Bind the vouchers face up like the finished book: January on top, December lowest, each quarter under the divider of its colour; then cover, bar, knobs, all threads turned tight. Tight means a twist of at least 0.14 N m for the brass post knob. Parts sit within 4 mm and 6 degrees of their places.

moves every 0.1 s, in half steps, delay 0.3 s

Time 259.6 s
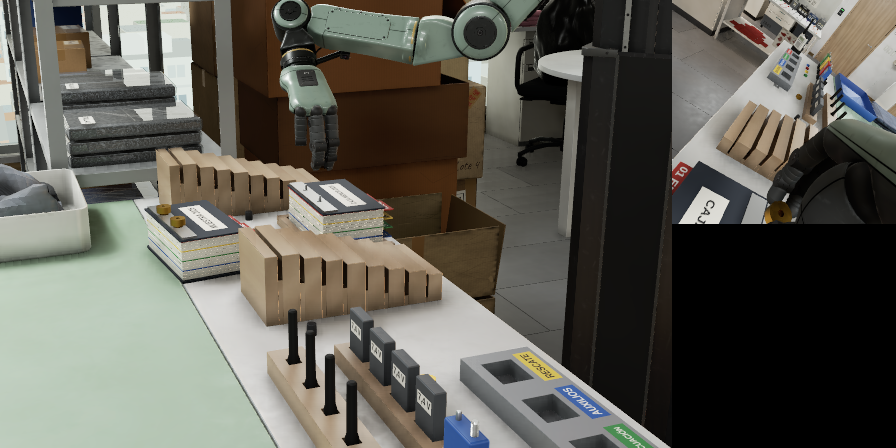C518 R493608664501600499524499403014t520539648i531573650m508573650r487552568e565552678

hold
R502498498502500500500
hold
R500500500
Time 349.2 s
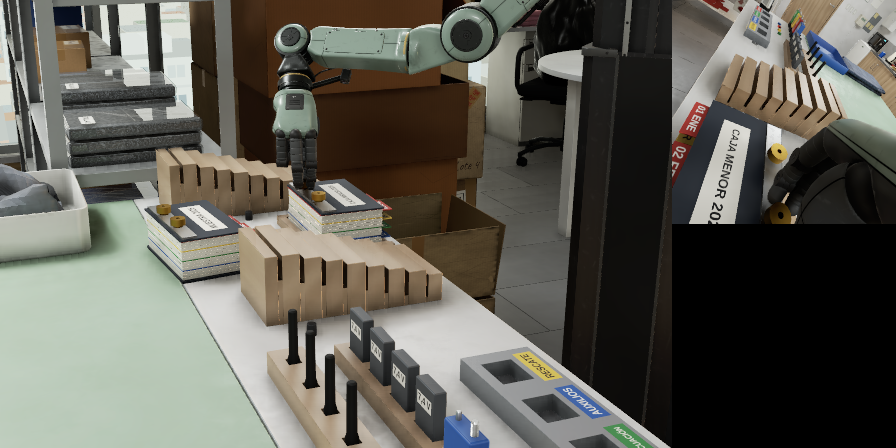C518 R486621684500600500499500400019t520536649i531574650m508575650r487549580e562555689

R500500500500544502500t501518494i498490497m500490496r500500497
R500498500500562502500r500500497
R500500498500574500500t502520493i498490497r500500497
R500500498500578500500t503523492i498488496m499489495r500501497
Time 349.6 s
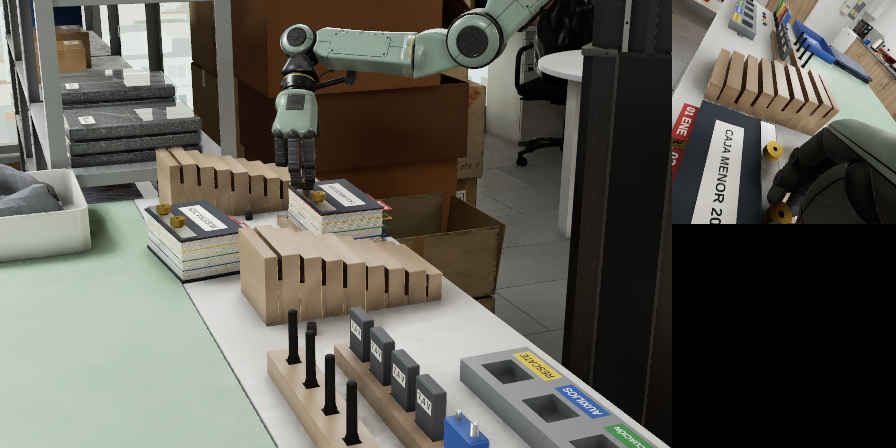C518 R486621684500600500485500401015t520539648i531573649m508574649r487549576e565558689

R500500500502578500500t503525491i498488496m499488495r500501497
R500500500502574500500t503524492r500501497
R500500498500570502500t503523492r500501497
R500500498500568502500t503522492i498489496m500489496r500501497
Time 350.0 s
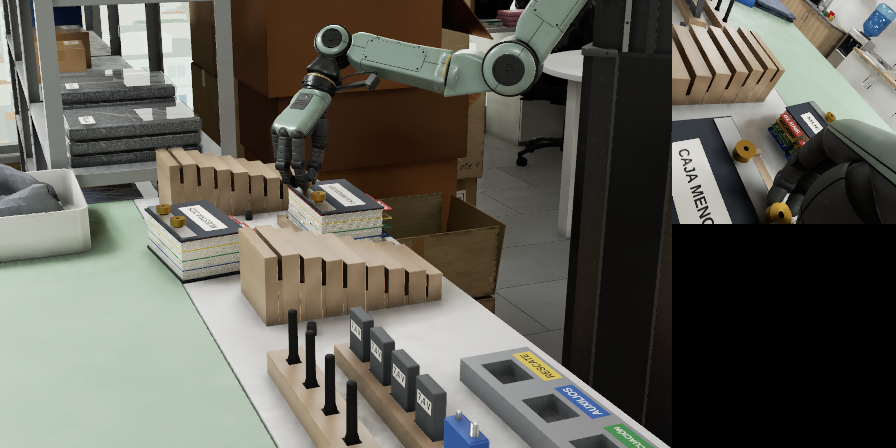C518 R486621684500600500434500425015t519539648i531572649m508574649r487549572e581569684

R500500500500564500500t504522493m500490496
R500500500502562500500t504520493i498490496m500491496r500501499
R500500498502560500500t504519494i498491497
R500500498500560500500
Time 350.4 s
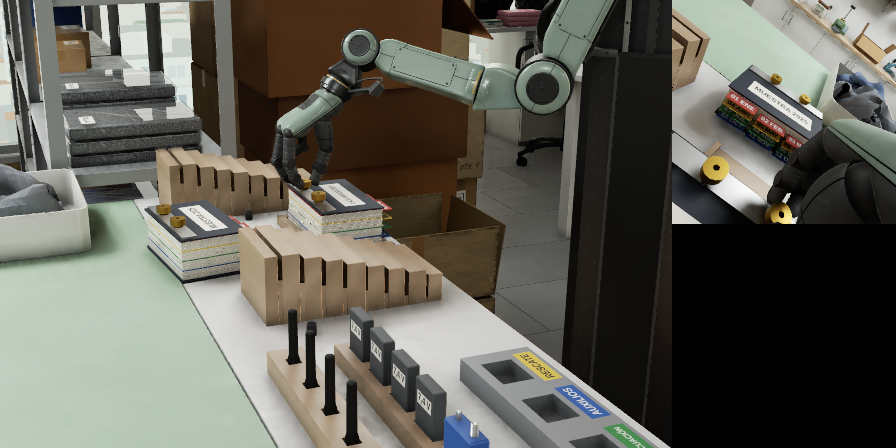C518 R486621684500600499405500469014t518539648i531572649m507574649r487551568e594577677

R500500500500560500500
R498500500500560500500
R498500498500560500500m500492497
R498500498502560500500
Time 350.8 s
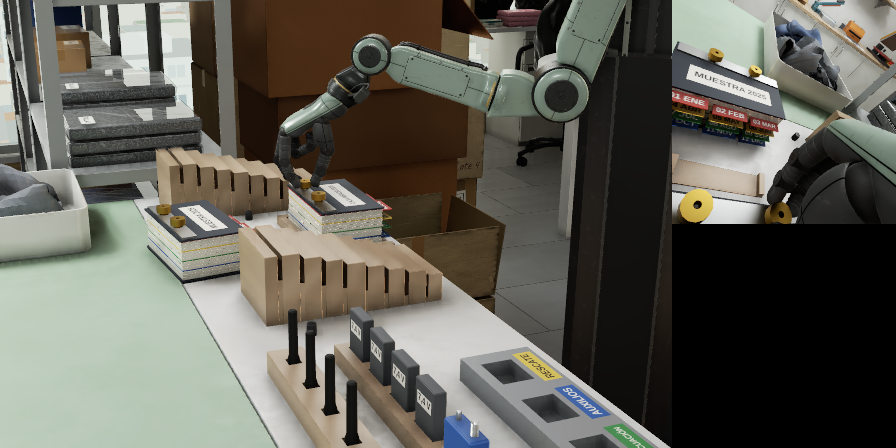C518 R486621683500600500401500515015t519539648i531572649m508574649r487551568e600579672

R498500500500562498500
R498500500500564498500
R498500500500568498500
R498500500500572498500
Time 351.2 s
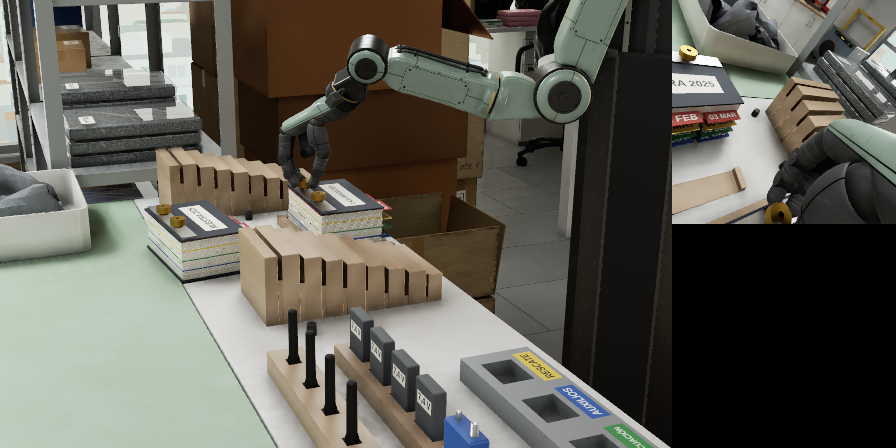C518 R486621683499600500418500557015t519539648i531572649m508574649r487551568e599579669

R498500500500576498500t505518494
R498500500500578498500
R498500500500580498500
R498500500500580498500
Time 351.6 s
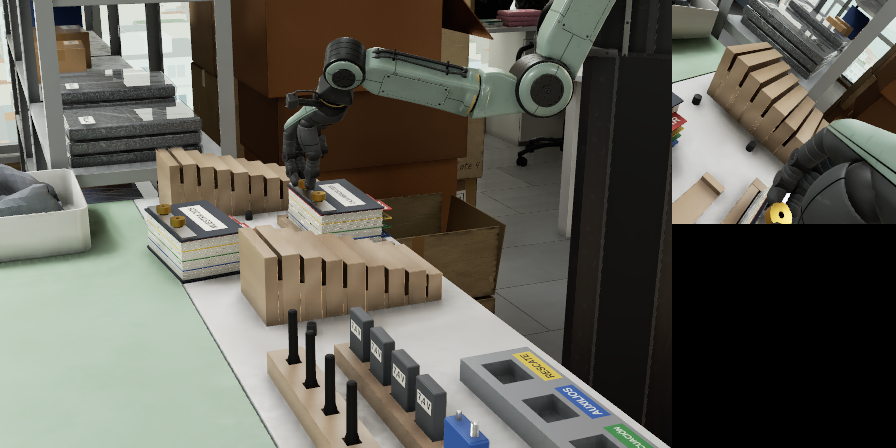C518 R486621683499600500459500591015t519539648i531572649m508574649r487551568e590575665

R498500500498578498500
R500500500498572498500
R500498502498564498500t505519494i497490497m500491496
R500498500498544498500
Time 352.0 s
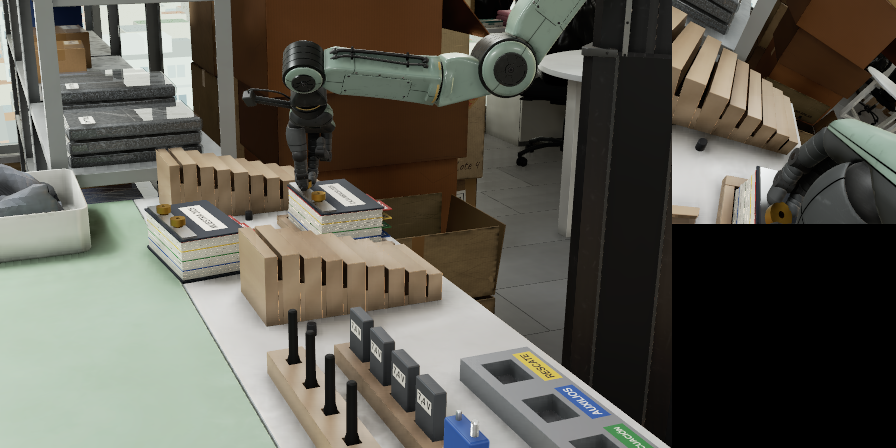C518 R485621683499600501518500598015t519539648i531572649m508574649r487551568e572566661

hold
hold
R502498500498500500500
hold
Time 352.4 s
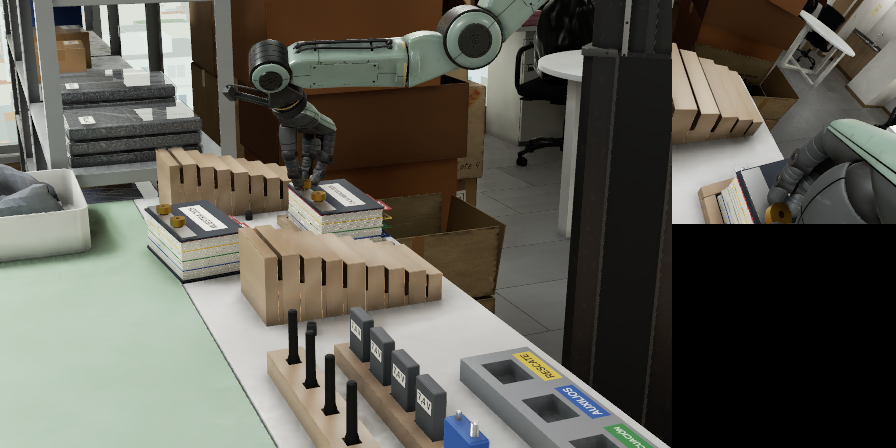C518 R485621683500600501555499584015t519539648i530573650m508574649r487551568e558554661

R500500500t503513496i499492497m500494497
Rt501504499i500498499m500498499
R500500500500498500500t500499500i500501500m500501500
R500500500500496500500
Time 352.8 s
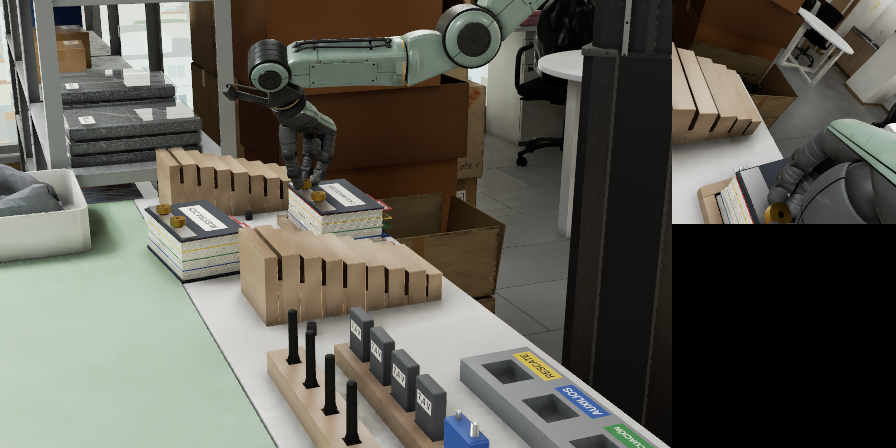C518 R485621683500600500555500584015t520539648i530573650m508574649r487551568e557553662

R500500500500490500500i499501500m500501500
R500500500500476500500t500499500i500501500m500501500
R502500500500462500500t500497500i500503500m500503500
R502500498500444500500t500496500i500504500m500504500
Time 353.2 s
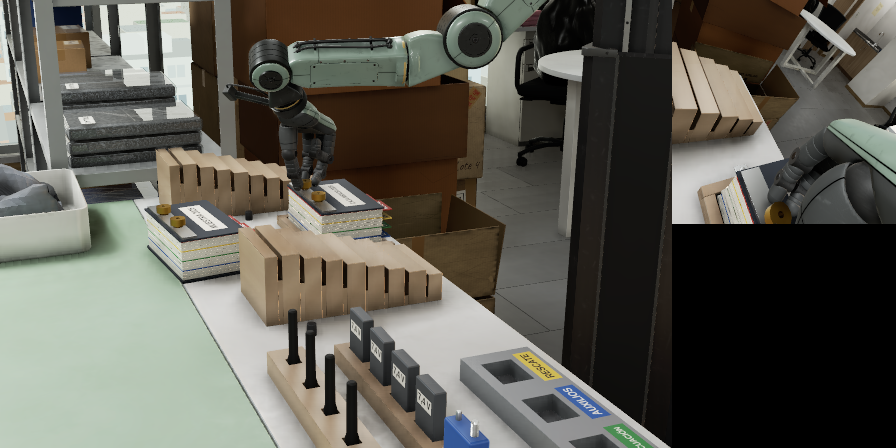C518 R485621683500600500553500585019t520537648i531575650m508576649r487551568e558553661

R502500498500430500500t500496500
R502500498500424500500t500498500i500503500r500499503
R502502500500422500500r500498507
R502502500500420502500r500497508
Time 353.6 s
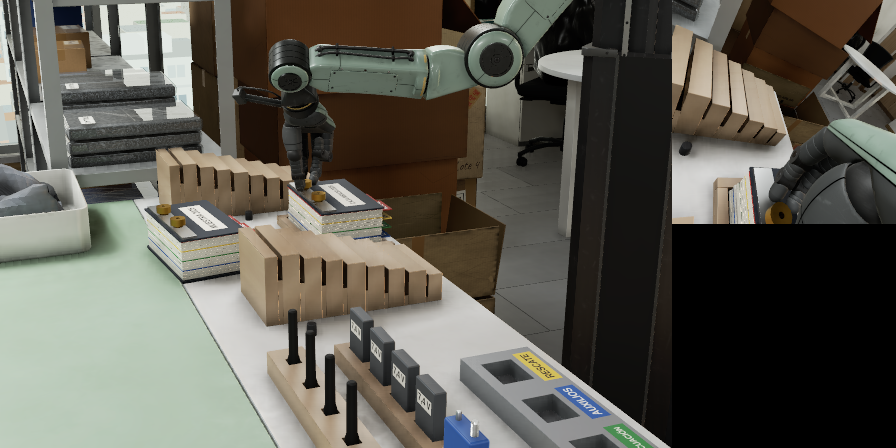C518 R485621683500600500520500598025t520534648i531578650m508579649r487551568e567561661

R502500500500420502500r500498508
R502500500500424502500t500499500m501500500
R502502500500428502500r500500503
R502502500500432502500
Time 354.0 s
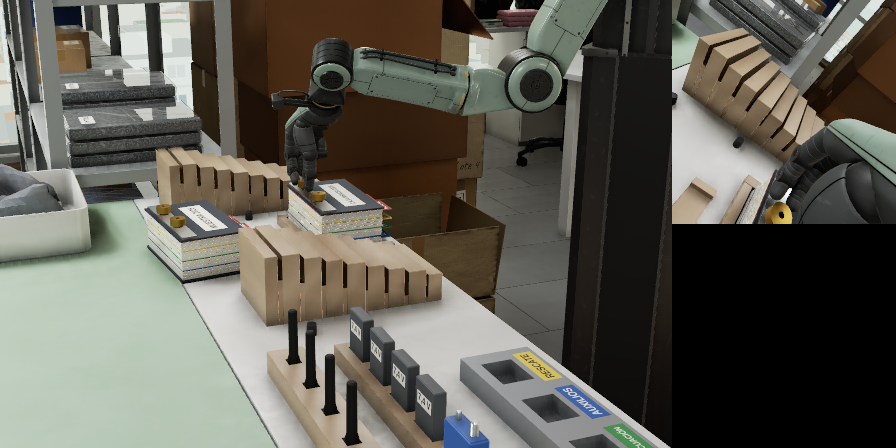C518 R486621683500600500461500592028t520532648i531580650m508580649r487549575e584573663

R500500502498436500500r500500501
R500500502498438500500
R502502502498440502500
R502502500498440502500
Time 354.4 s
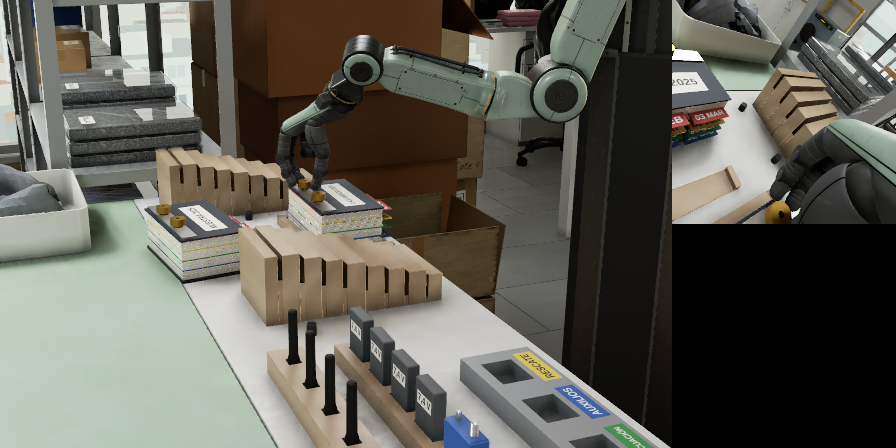C518 R486621683500600501419500558029t519532648i531580650m509580649r487548579e597578667

R500500500500440500500
R500500502500440500500
R500500502498440500500
R500500502498440500500
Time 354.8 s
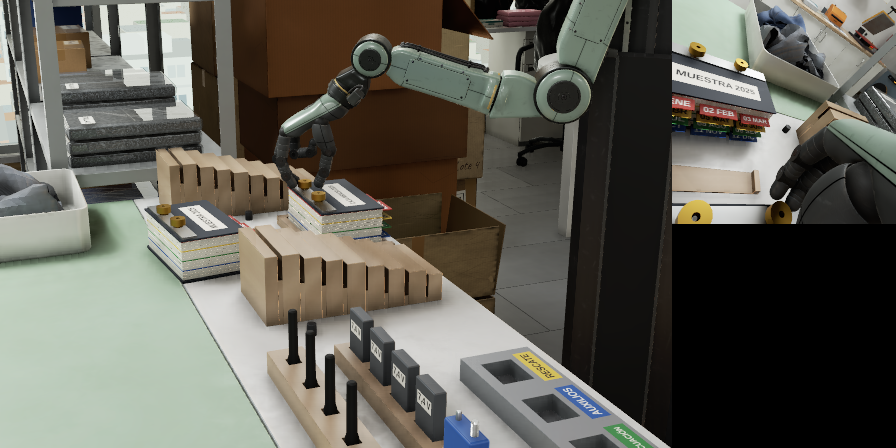C518 R486621683500600500401500515029t519532648i531580650m509580649r487548579e601579671

R500500502498438500500
R500500502498434500500
R500500502500432500500
R500500502500428498500
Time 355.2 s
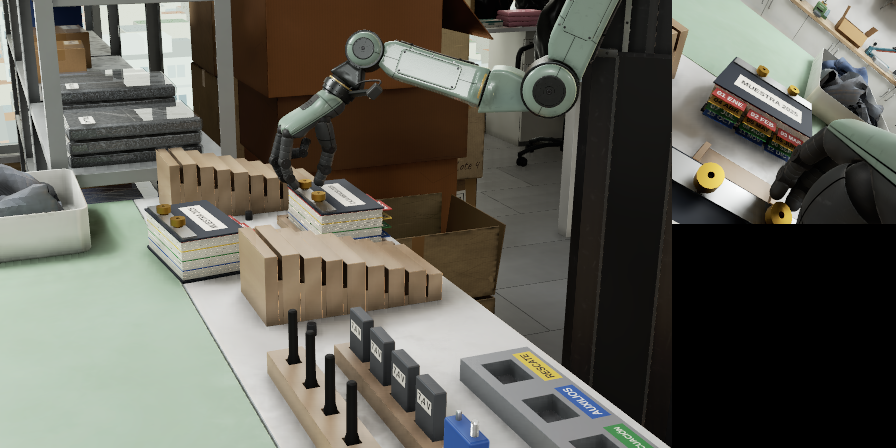C518 R486621684500600501405500469029t519532648i531580650m509580649r487548579e597578676

R500500502498424498500
R498500500498422498500
R498500500500422498500
R500498500500428500500
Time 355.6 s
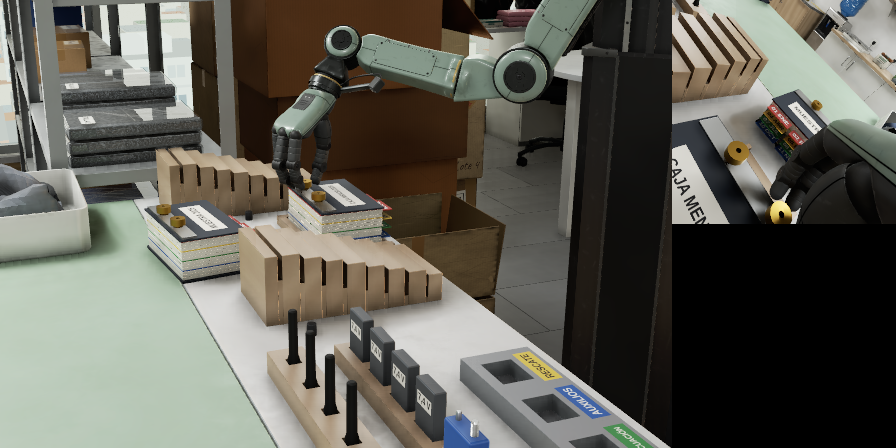C518 R486621684499600501435500424029t519532648i531580650m509580649r487548579e586572682

R500498500498438500500
R502498500500458498500
R502498500500482498500
hold
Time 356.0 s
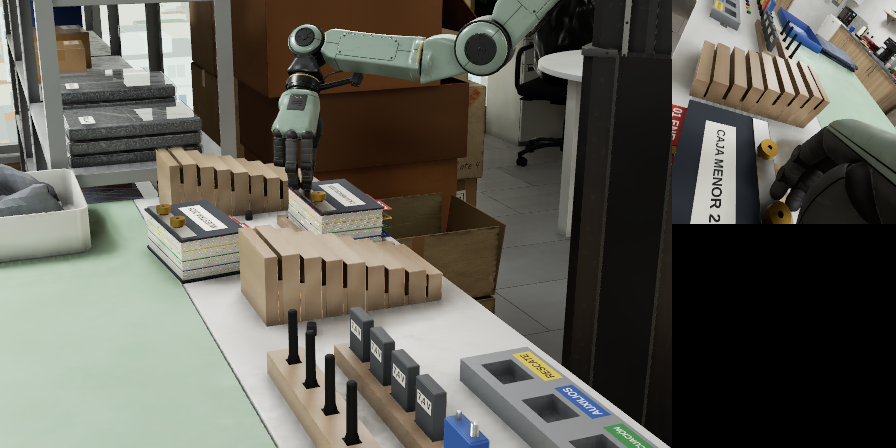C518 R486622684499600500491500400029t519532648i531580650m509580649r487548579e565558689

R500498500
Rt500499500
Rt500502500i500496500m500497500
Rt500504500i500495500m500496500
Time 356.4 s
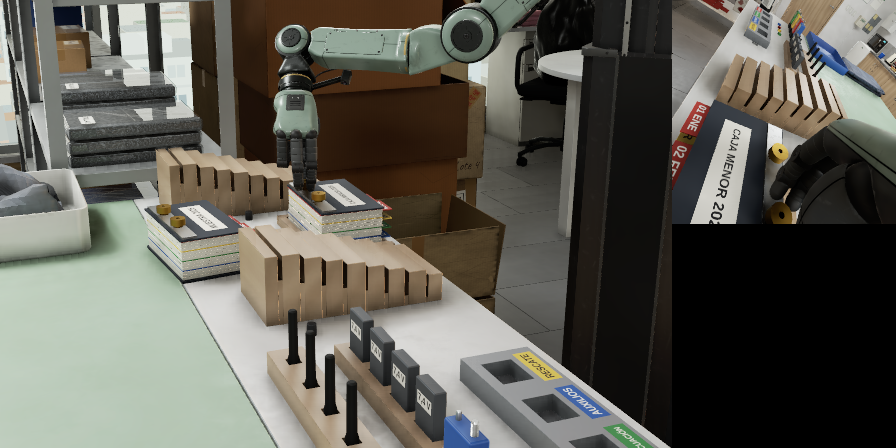C518 R486621684500600500499500400029t519532648i531580650m509580649r487548579e563555689

Ri500495500m500496500
Ri500495500m500496500
Rt500503501m500496501
Ri500500499m500500501
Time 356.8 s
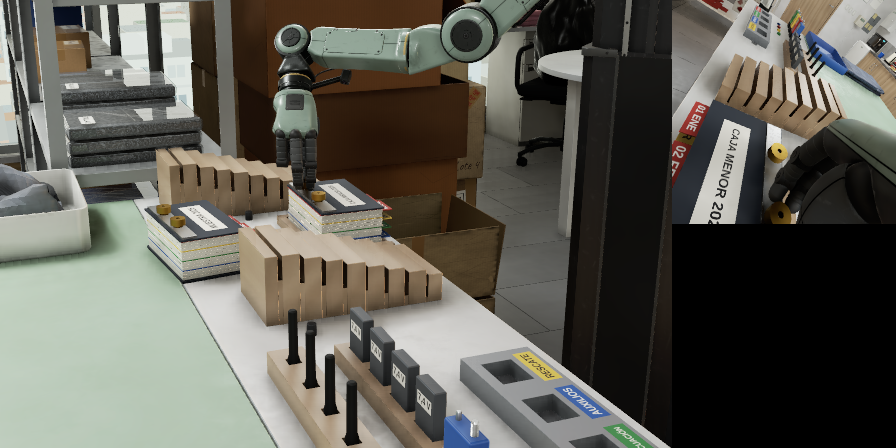C518 R486621684500600500498500400024t520534648i531576650m509577649r487548579e562555689

Rt500504501i500501500m500501500
Rt500505498i499495499m499496498
Rt501514495i499490498m499490496r500501497
Rt502521492i498486496m499486495r500500496
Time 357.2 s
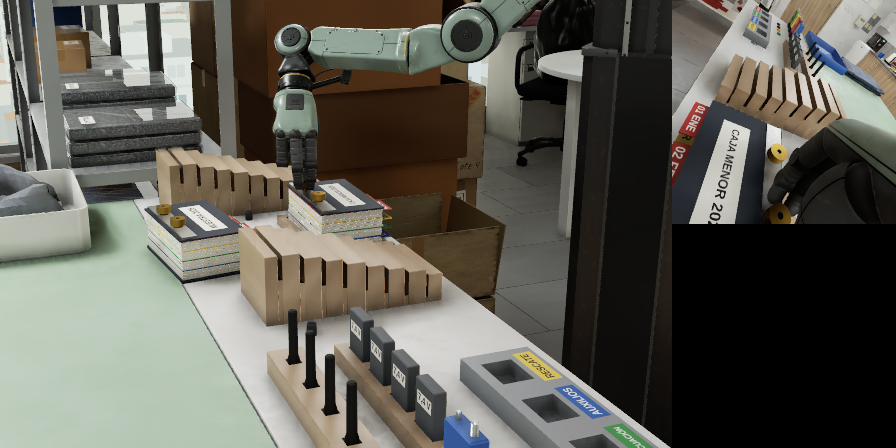C518 R486621684500600500498500400019t520536649i531575650m509575651r487548579e562555689

R500500500500510500500t502519494i498489496m500489496
R500500500500528500500r500500497
R502500500502548500500t502517495i498491497m500491497r500500497
R502500500502564500500t502517495m499492497r500500497
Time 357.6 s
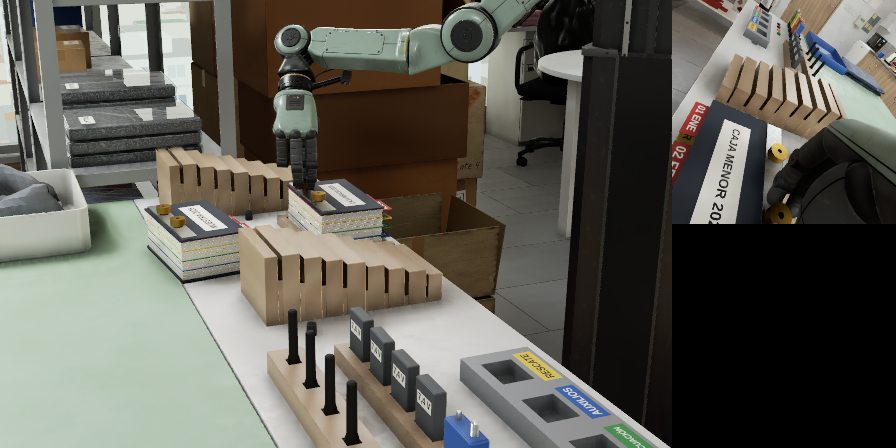C518 R486621684500600500495500400015t519538648i531572650m508573650r487548576e563556689

R502500500500574500500t502515496i499492498r500501497
R502500500500578502500t501514496m500493497r500501497
R502500500500578502500t501513496i499493498r500501497
R502500500500574500500t501512497m500494498r500501497
